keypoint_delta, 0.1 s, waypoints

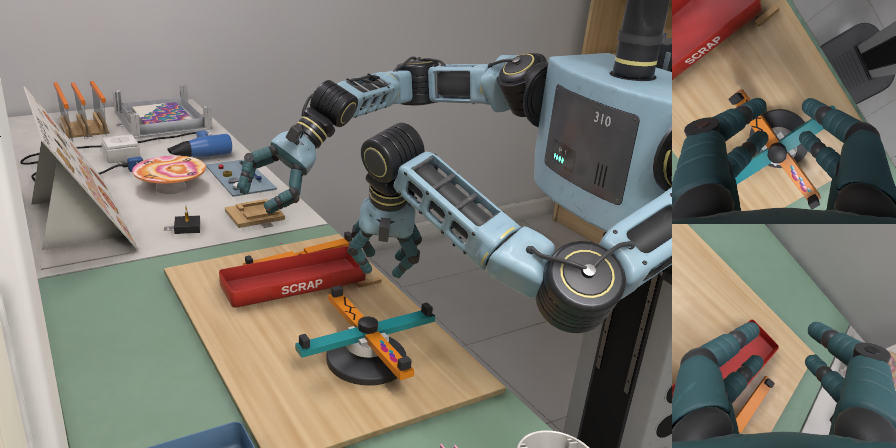R -127 497 1149, -60 64 -48, -80 -47 38, 44, tips 19 -30 131, 19 30 131, -19 30 131, -19 -30 131. L 91 537 990, 2 95 32, 99 4 -16, 32, tips 19 24 131, 19 -24 131, -19 -24 131, -19 24 131. Base. Camera 697, 1 43 90, 100 -2 0

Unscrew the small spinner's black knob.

R500500499503502498496498502t500500499i500500501m500500501r500500501 L495494488494508467503510467t500500499i500500500m500500500r500500500 B500500500
